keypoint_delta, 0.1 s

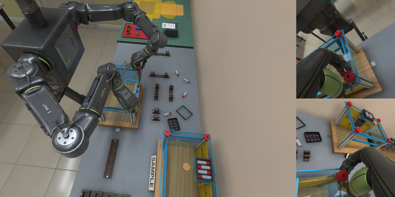R -63 680 394, -1 100 1, 78 1 -63, 19, tips 14 28 124, 24 62 125, 6 62 125, -10 43 56, -22 42 51. L -37 679 668, 1 100 -1, 100 -1 1, 19, tips 17 -28 124, 24 -64 125, 5 -61 125, -10 -43 56, -22 -42 51. Base. Camera 892, 2 83 55, 100 -3 0

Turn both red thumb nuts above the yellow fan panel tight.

R501500500509501490486500508t504522493i498491497m500492496r500499500l501499500 L500500502486500502514500502t497484495i499509497m501506497r500500500l501500500 B500500500
